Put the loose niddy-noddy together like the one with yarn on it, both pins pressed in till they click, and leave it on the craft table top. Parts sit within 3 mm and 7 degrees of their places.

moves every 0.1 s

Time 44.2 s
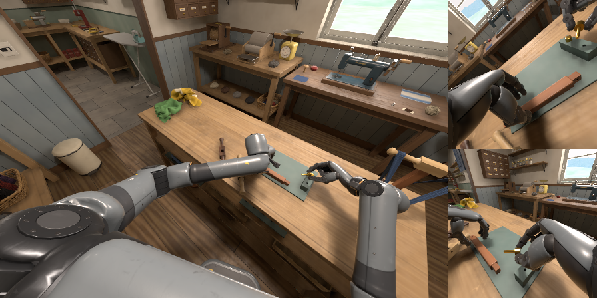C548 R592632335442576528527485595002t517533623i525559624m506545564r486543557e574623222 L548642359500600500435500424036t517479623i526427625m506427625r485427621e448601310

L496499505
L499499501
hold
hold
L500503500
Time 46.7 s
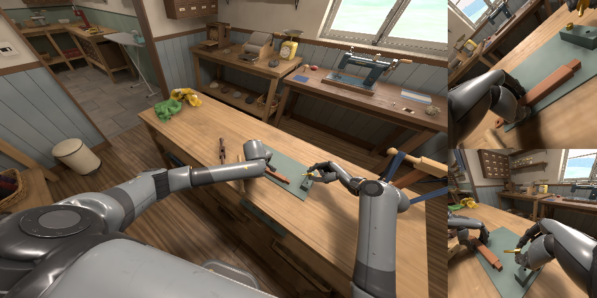C548 R592632335442576528527485595002t517533623i525559624m506545564r486543557e574623222 L548650360500600500436500423018t517471623i525437625m506437624r486438621e448603308

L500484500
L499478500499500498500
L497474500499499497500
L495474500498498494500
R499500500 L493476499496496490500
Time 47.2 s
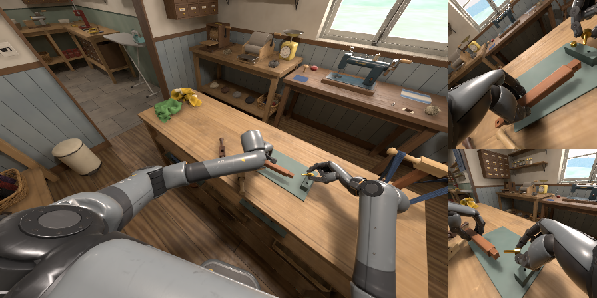C548 R592632335442576528527485595002t517533623i525559624m506545564r486543557e574623222 L546637360507600498438503422018t517471623i525437625m506437624r486438621e445601309

R493500502 L490478499495495486500
R486501504t501507498e501500497 L488480498494494484500e477505490
R475501508e502500495 L487482498494494484500
R466502511e496501498 L488482498494494484500
R458503514e497501499 L489482498493494483500
